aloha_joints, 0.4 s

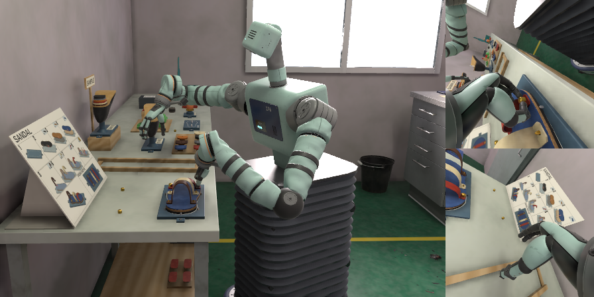R joints 52 78 -21 132 98 -95 74, 469 -232 152, 0 0 -100, 95 30 0, 71, tips 13 -3 104, 18 81 105, 3 81 106. L joints 45 31 -27 120 105 -105 -25, 420 39 31, 31 -15 -94, 45 89 0, 4, tips 15 -27 91, 15 -49 92, 5 -36 57. Torso joints 165. Base. Camera 1001 1307 548, -45 -85 -27, -88 47 1
[0.779, 0.542, -0.476, 2.089, 1.829, -1.835, -0.431, 0.04, 0.015, -0.027, 0.091, 0.015, -0.049, 0.092, 0.005, -0.036, 0.057, 0.909, 1.369, -0.369, 2.312, 1.711, -1.655, 1.291, 0.88, 0.013, -0.003, 0.104, 0.018, 0.081, 0.105, 0.003, 0.081, 0.106, 0.165, 0.000, 0.000, 0.000]

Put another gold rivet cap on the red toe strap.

[0.779, 0.542, -0.476, 2.089, 1.829, -1.836, -0.430, 0.13, 0.015, -0.021, 0.090, 0.014, -0.055, 0.092, 0.005, -0.036, 0.058, 0.909, 1.369, -0.369, 2.312, 1.711, -1.655, 1.291, 0.88, 0.013, -0.002, 0.104, 0.018, 0.081, 0.105, 0.003, 0.081, 0.106, 0.165, 0.000, 0.000, 0.000]
